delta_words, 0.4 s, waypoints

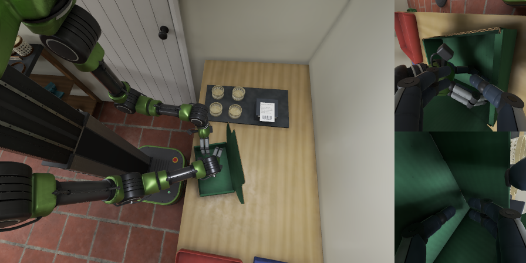R 25 1054 261, 25 69 68, 24 -72 65, 20, tips 0 -16 144, 12 21 146, -12 21 147. L -35 963 257, 8 71 -70, 9 69 72, 30, tips 0 24 145, 12 -23 146, -12 -23 146. Base. Camera 1881, -8 93 35, 100 9 0

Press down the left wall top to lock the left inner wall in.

R left 2 down 7 near 3 cw 1 open 32t500468503i500500500m500500500 L left 1 down 4 away 9 ccw 7 close 1t500500500i500500500m500500500 B500500500
